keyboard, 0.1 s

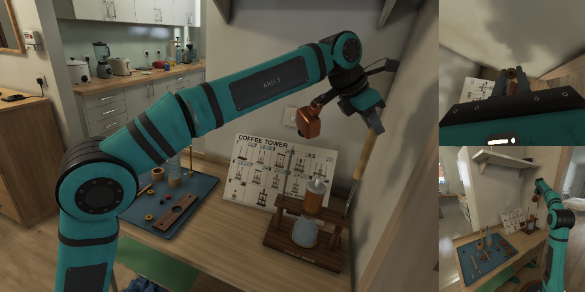R 409 206 561, 66 75 -1, -2 0 -100, 20. Base. Camera 676, 2 44 90, 100 -4 0

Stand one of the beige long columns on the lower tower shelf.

> f24 x8
